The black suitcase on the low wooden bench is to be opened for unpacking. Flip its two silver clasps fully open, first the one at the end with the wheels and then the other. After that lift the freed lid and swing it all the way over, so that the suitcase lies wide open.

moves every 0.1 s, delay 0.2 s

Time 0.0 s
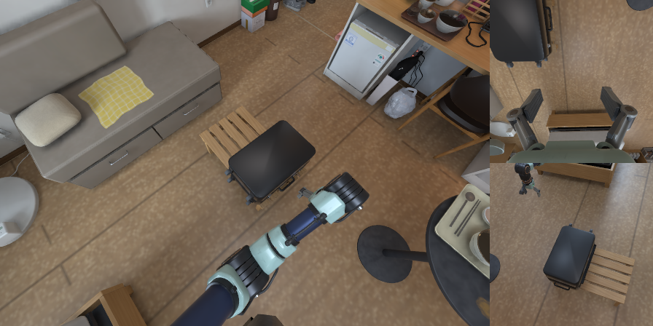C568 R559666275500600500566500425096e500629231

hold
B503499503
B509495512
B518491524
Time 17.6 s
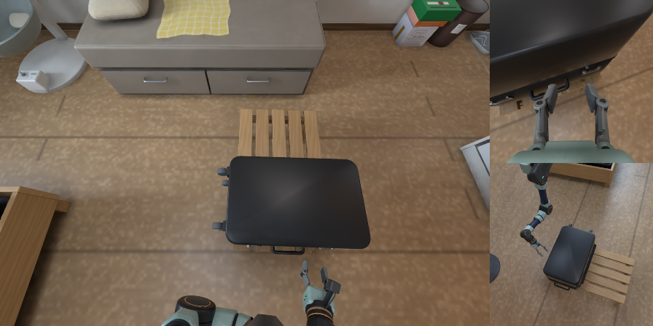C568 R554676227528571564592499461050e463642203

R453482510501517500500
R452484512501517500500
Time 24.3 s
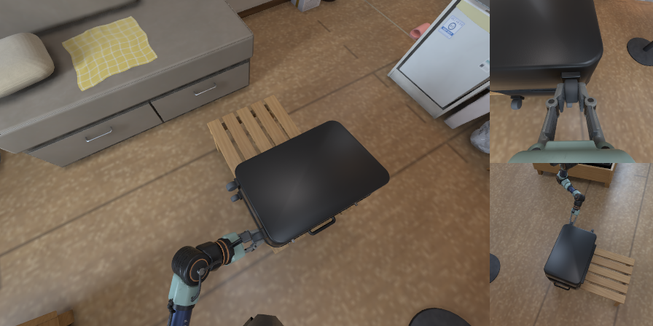C569 R510662252574563524545481413022e461631162

R488466524490495483500
R488469526490494484500
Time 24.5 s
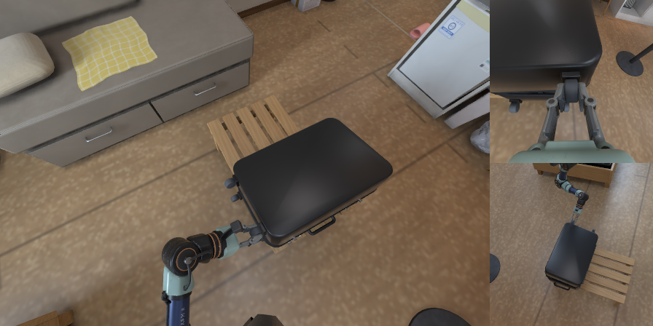C568 R507654256581555521543469415022e467635169

R487470528490494483500
R486472529490494484500
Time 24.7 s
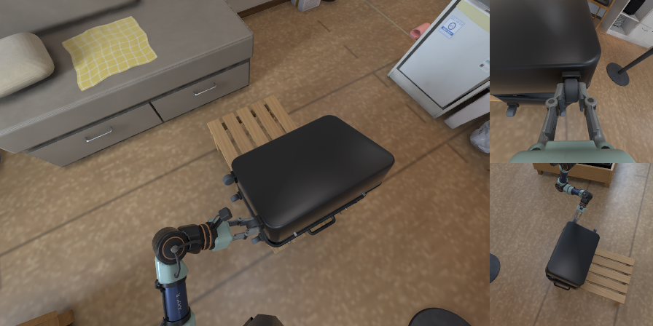C569 R505648261586547519541458419022e469637177

R485473531489493485500
R484476532489492485500
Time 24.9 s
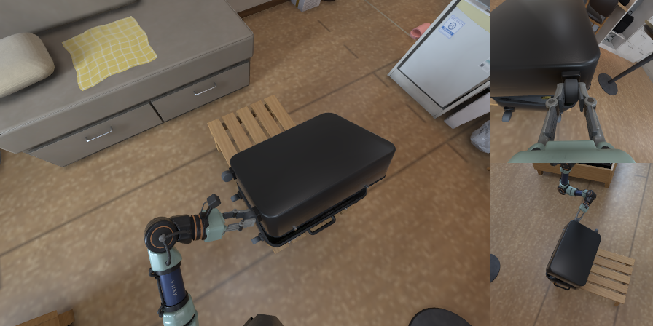C569 R502641267590538519538447424022e469640185

R484478533489492485500
R483480534489491485500
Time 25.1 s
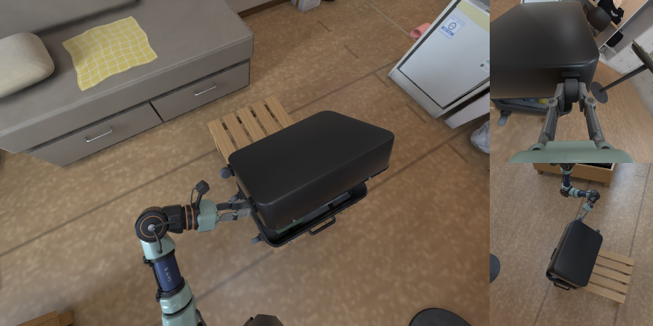C569 R498636273593530520535437431022e468641192

R483483536488491486500
R483485536488491487500
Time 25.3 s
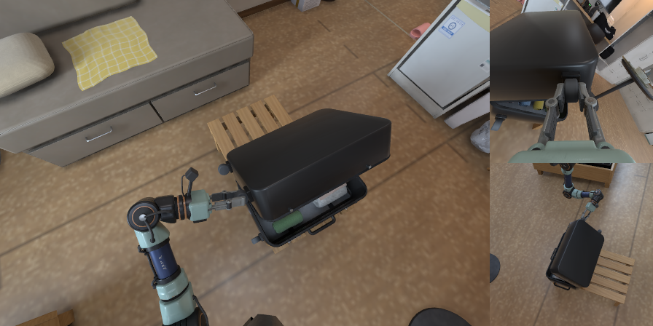C569 R495632280595522523532428438022e466642198

R482487537488490487500
R482490537488490487500
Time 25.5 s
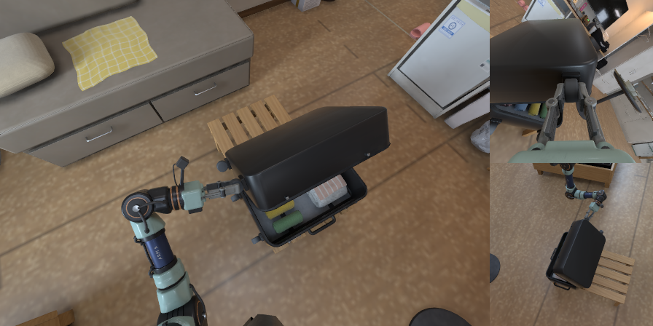C568 R491628287595515526527420446022e464642204

R482493538487490488500
R482496538487489489500
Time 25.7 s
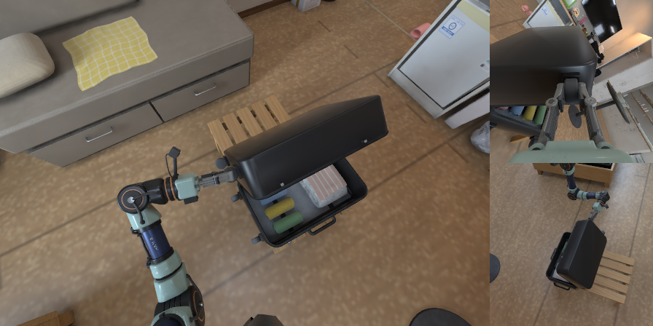C569 R487626295595509531522413456022e461641210

R482498538487488489500
R482501537487488490500
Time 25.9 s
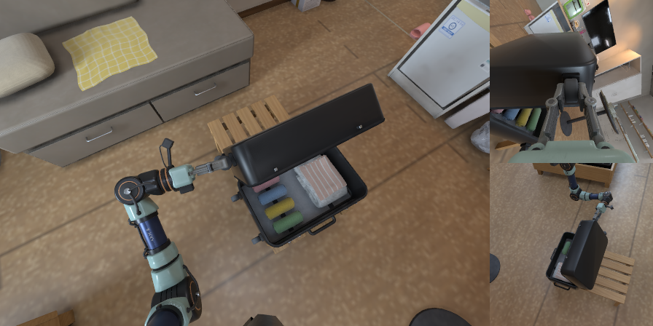C568 R483624303593504536517408466022e459641214

R482503537486488491500
R482506537486489491500
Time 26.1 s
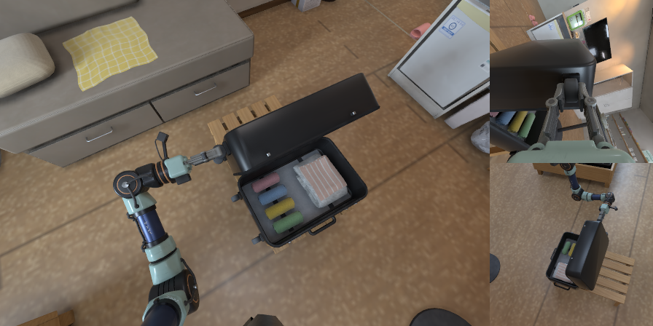C568 R479624311590501543512404476022e457640218

R483508536487489491500
R483510535487488491500
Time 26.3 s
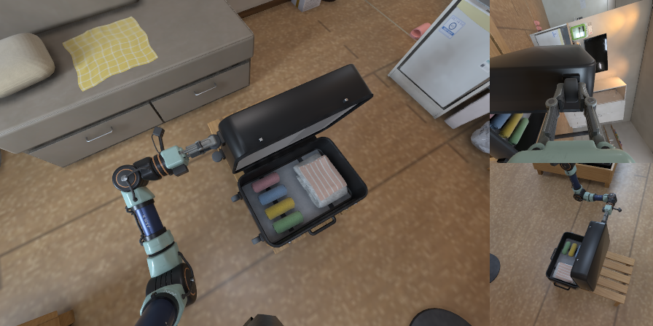C568 R474625319587499549506401488022e456639222

R483512534488488491500
R484515533489488490500
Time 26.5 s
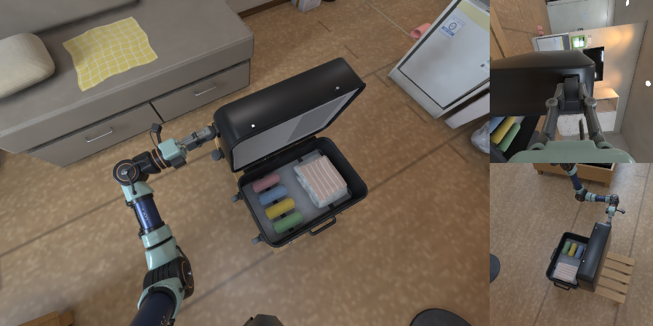C568 R470627326583498555499400498022e454638225

R483517533489488489500
R484520531489487489500
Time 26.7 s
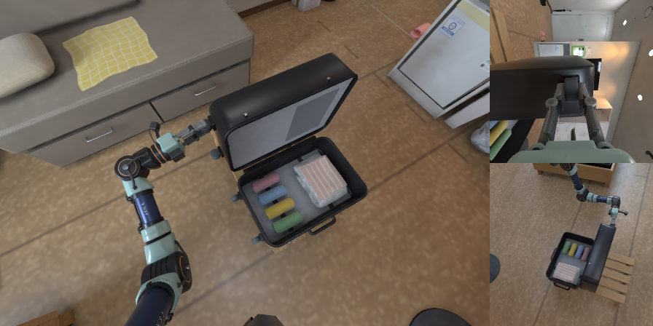C568 R468629332580498560494400505022e453638227

R484522531489487490500
R485525529489486490500
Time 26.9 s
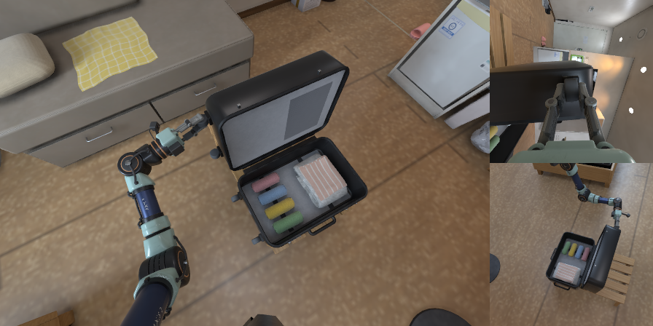C568 R463634341574498567484402515023e451636231

R486526527489486491500
R486528526489486492500
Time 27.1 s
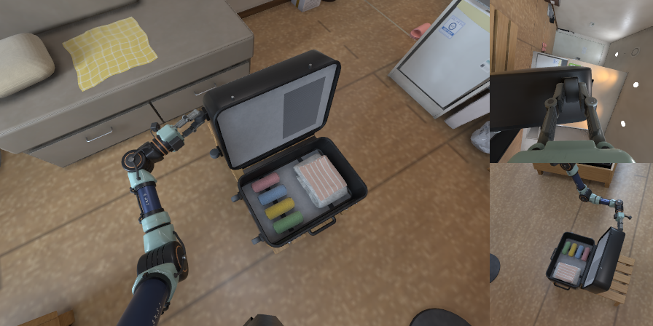C568 R459639347568500573476406522024e451635234

R487530525489486493500
R489529521489487494500
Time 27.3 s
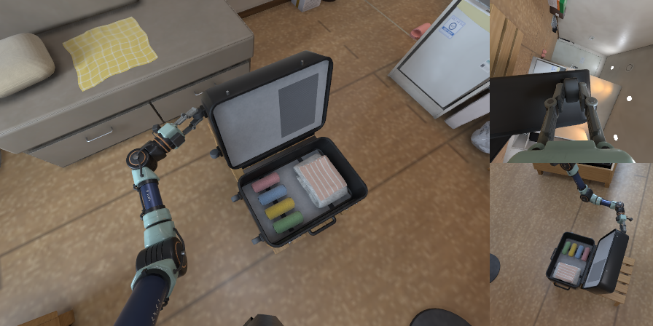C568 R456645354561503579468410528025e450634237

R492526517491488496500
R494522513493490497500
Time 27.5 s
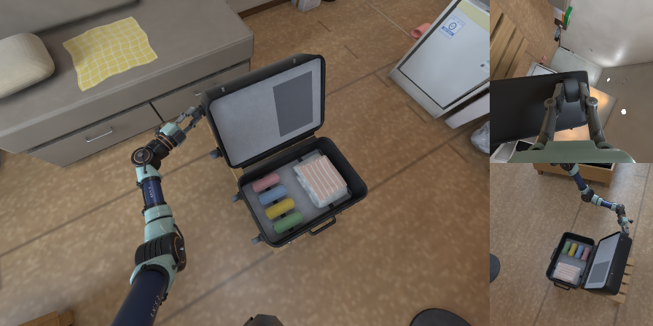C568 R453651359555508583461414534026e450632240

R496517509495492498500
R498510505497495499500
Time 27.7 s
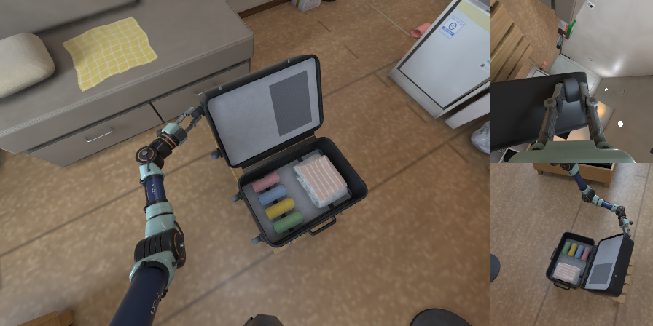C568 R452656362550512586457418537026e449631242

hold
R501500499
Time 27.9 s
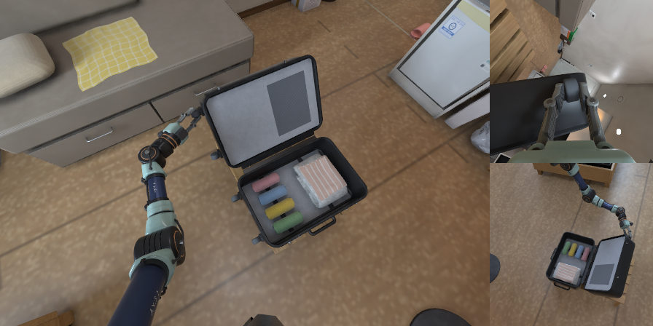C568 R451658363548515587455419539026e449631243

hold
hold
R501500497 B501501500
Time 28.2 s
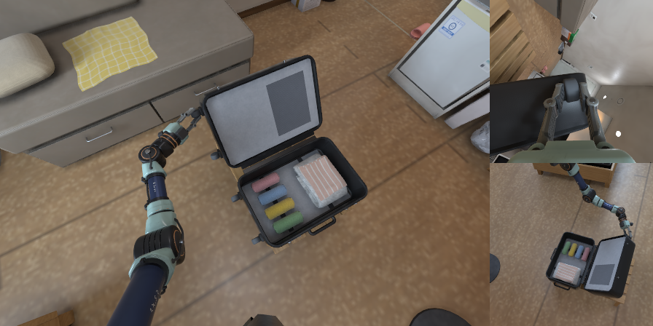C568 R451659363548515587455420539026e449631243

R502499495 B502503500
R502499493 B504505500
R502499491 B505506500
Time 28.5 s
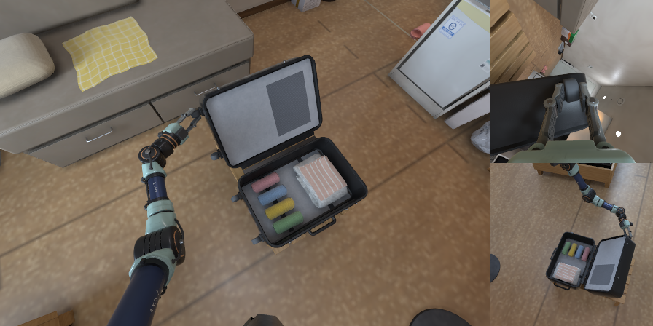C568 R451659362547515587455420539026e450631242

R502500489502498500500 B506508500
R503499487 B507510500
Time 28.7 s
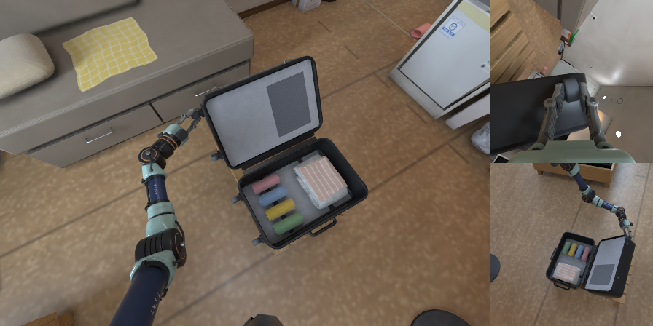C568 R451659361547516587455420539026e450632240

R503500485 B508511500
R503499485 B508512500
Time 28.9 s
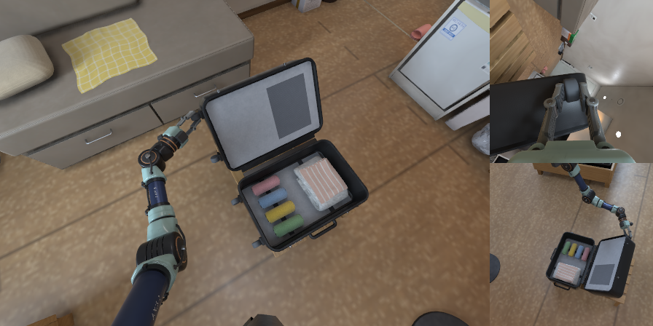C568 R451659358547516587455420539026e451634238

R503499484 B509512500
R503499484 B509512500
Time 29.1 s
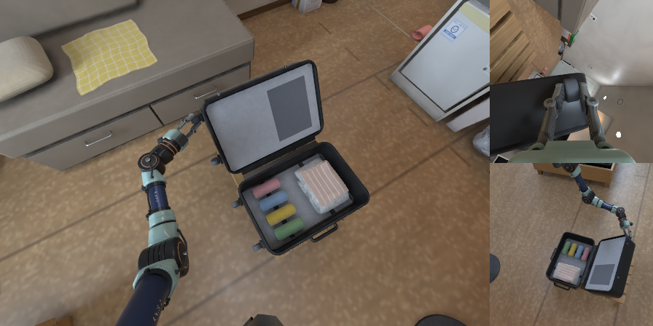C568 R452659355547516587455420539026e452635234

R503499484 B509512500
R503499485 B508512500
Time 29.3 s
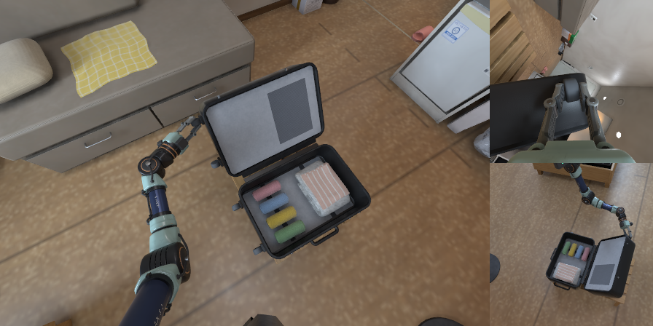C568 R452659353547516587455420539026e452636232

R503499487 B508511500
R503499488 B507510500
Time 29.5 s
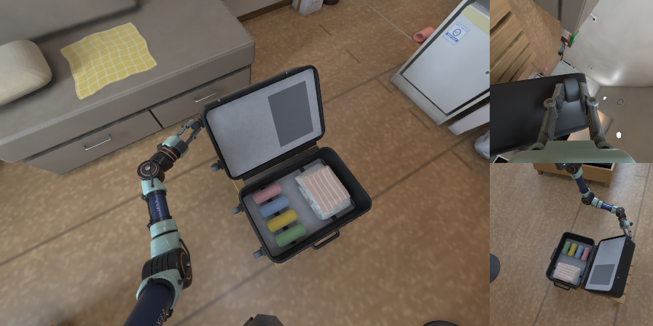C568 R452659348547516587455420539026e454638228

R503499490 B506508500
R503498492 B505507500
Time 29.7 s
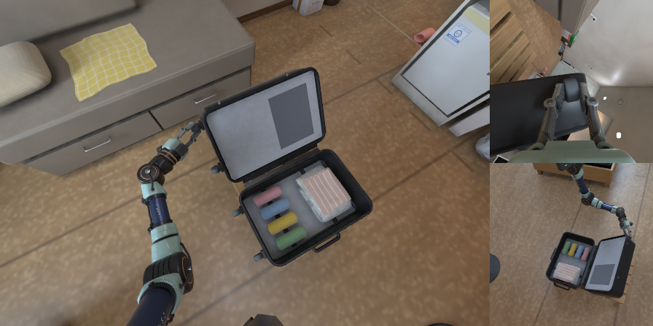C568 R452659346547516587455420539026e455638225

R502498494 B503505500
R502499497 B502503500
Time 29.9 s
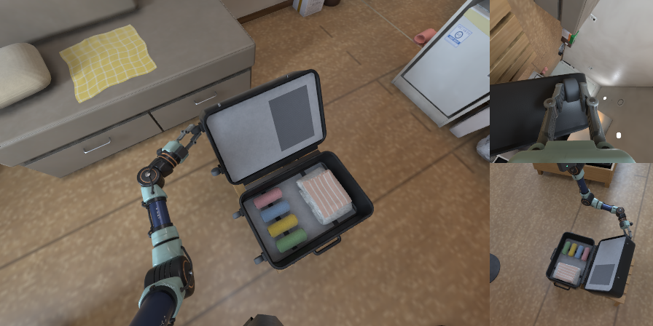C568 R453659344547516587455420539026e455639224

hold
hold
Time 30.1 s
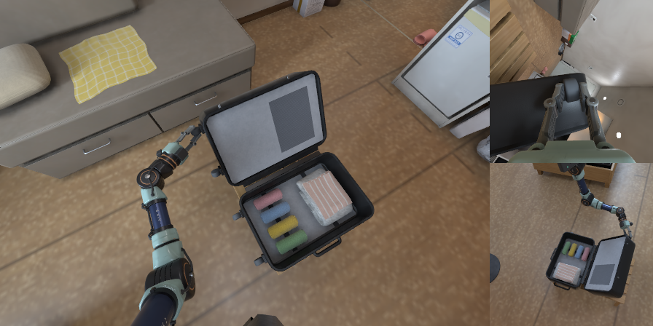C568 R453659343547516587455420539026e456639223

R499507503497498499500
R497515507494496499500
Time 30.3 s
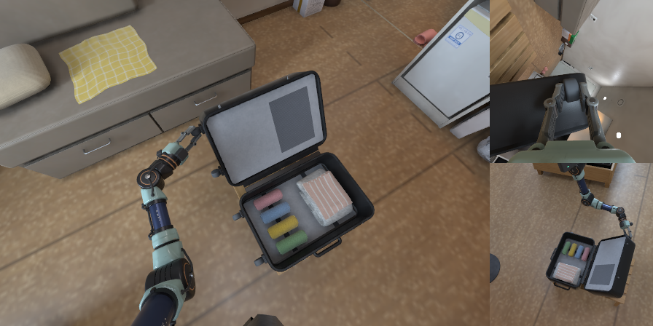C568 R453659343547516587455420539026e456639223

R496523509493493499500
R496527510492490499500
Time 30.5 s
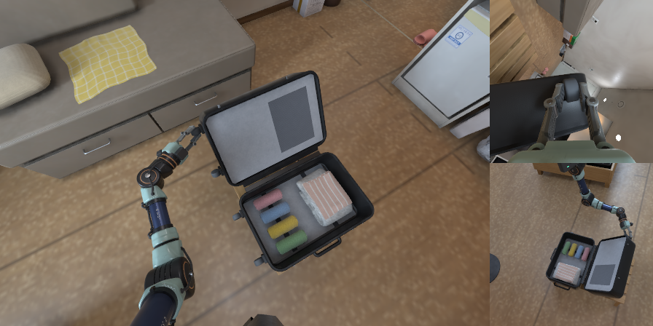C568 R452662345546520586453423543026e455639225

R496533510489489499500
R496539510487489500500
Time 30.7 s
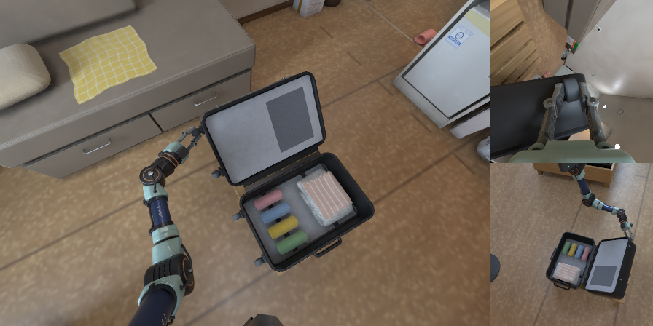C568 R451668347541526587450426545027e455638227

R497543509486488501500
R498543506485489502500
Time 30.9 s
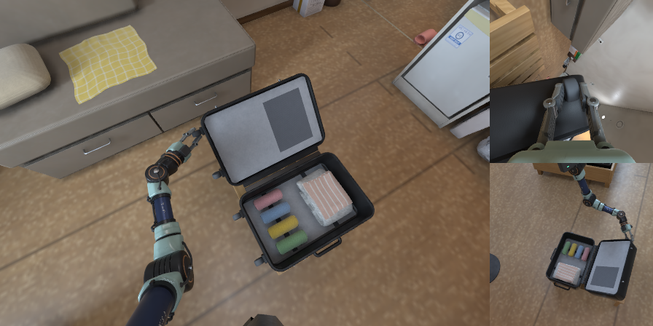C568 R449677350535535587446432549027e455637229

R500545503485490503500
R501544501486491503500
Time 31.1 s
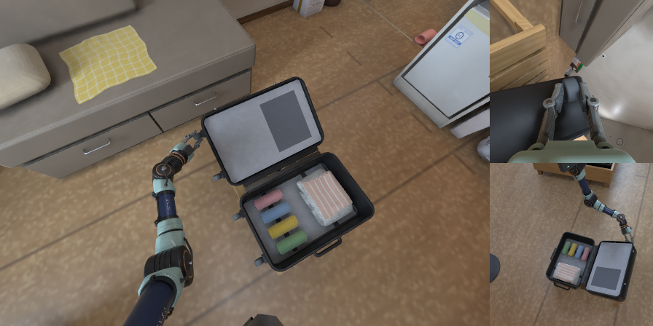C568 R448686351528546584442438553028e455636233

R503540498486493504500
R503535496487495504500
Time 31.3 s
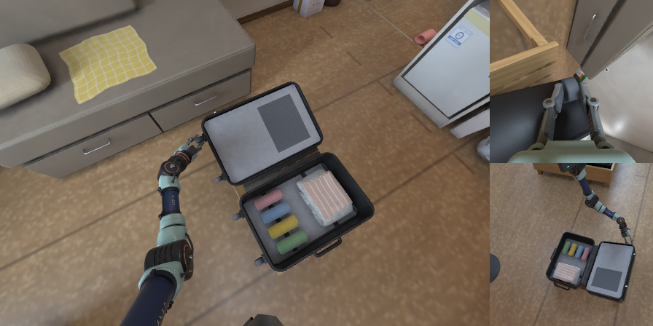C568 R448696352522555580439444556029e455634237

R504530496490496504500
R504523495492498503500
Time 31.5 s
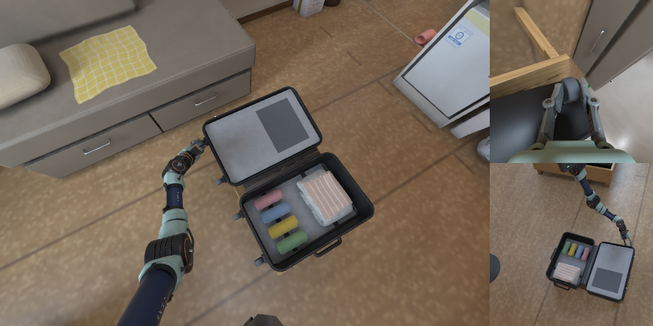C568 R449704351518564575438448559029e455632242

R503516496494499502500
R503512497496500500500
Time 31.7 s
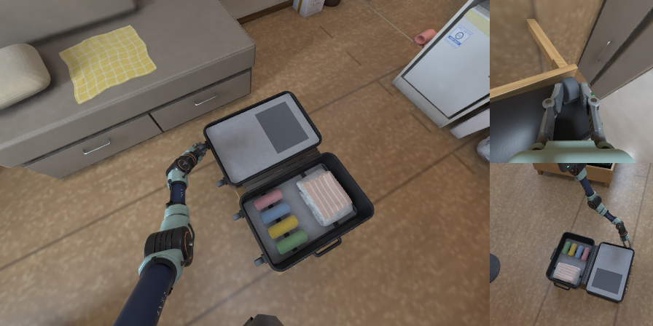C568 R449710350515569571437452561029e455631245

R502509497497500500500
R502507497498500500500
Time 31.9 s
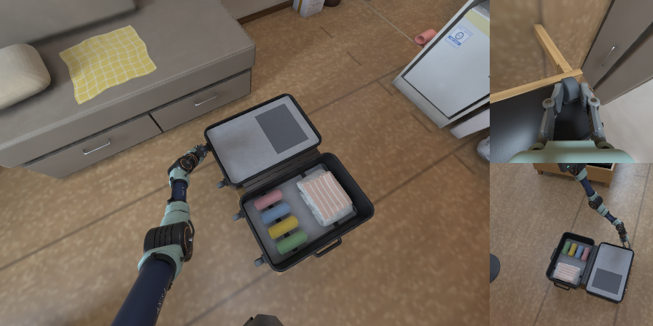C568 R449713350516572568437454563029e454629248

R502505498499500500500
R502504498500500500500
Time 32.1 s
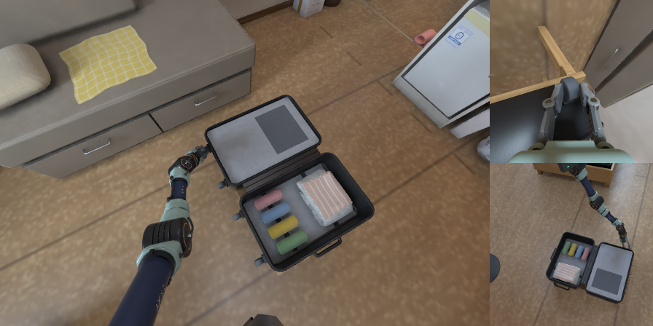C568 R450714349516573566436457564029e454628250

hold
hold
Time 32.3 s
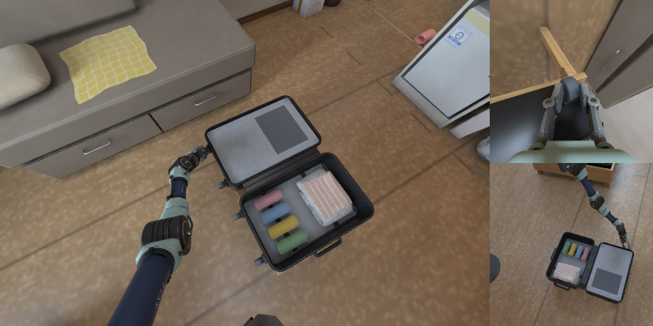C568 R450715350516573566436457564029e454627250

R501500500
hold
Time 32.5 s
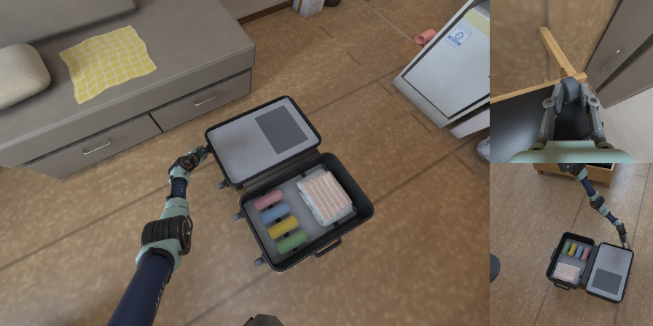C568 R450715349516573566436457564029e454628250

hold
hold
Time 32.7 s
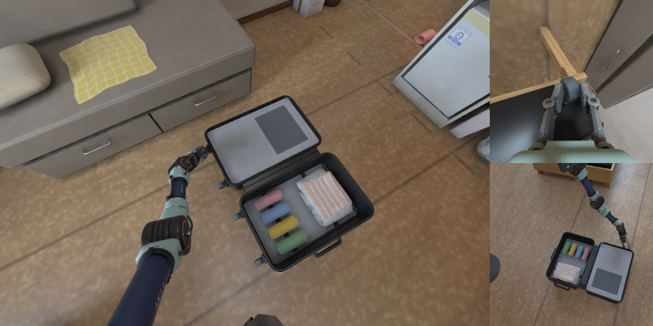C568 R450714350517574566436457564029e454627250

R501500500500500500500
hold
hold
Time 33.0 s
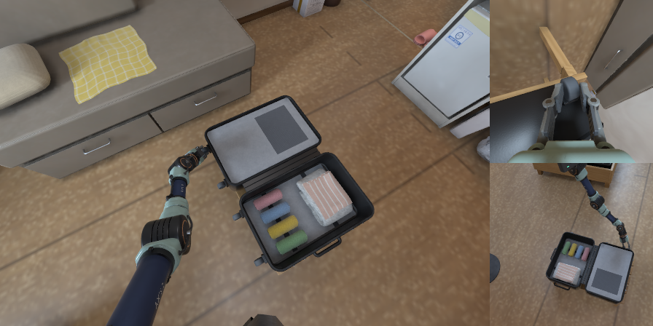C568 R450714350517574566436457564029e454627251

hold
R501500500501500500517
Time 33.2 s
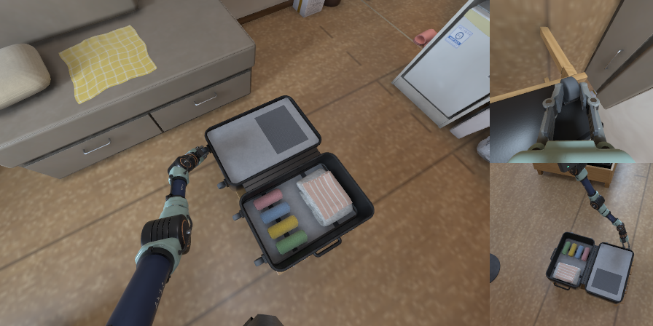C568 R450714350517574565437458565028e454627251

hold
hold
hold
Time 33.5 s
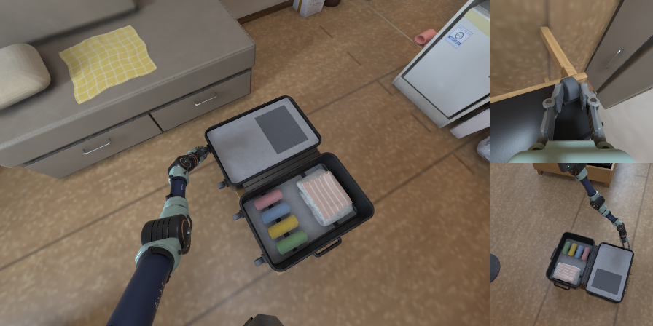C568 R450714350517574565437457565032e453627251

R499500500500499500507
R499498497
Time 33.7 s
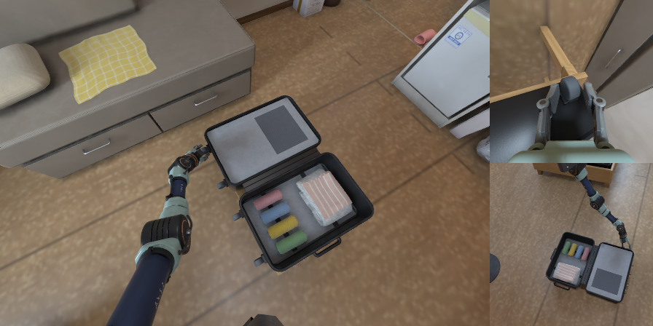C568 R450714350517573566437457564046e453627250

R499495491500500501516
R497487483
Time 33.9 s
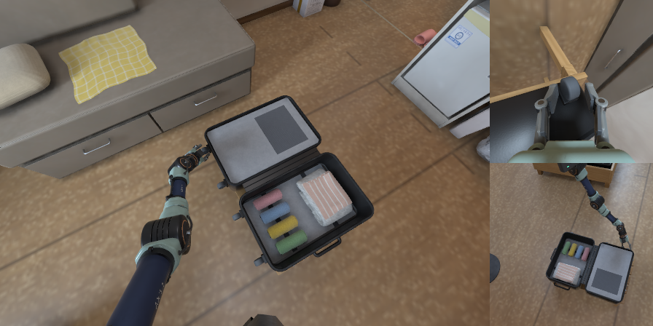C568 R450714349517573566436457564053e454628249

R495475476500500500538
R493465472
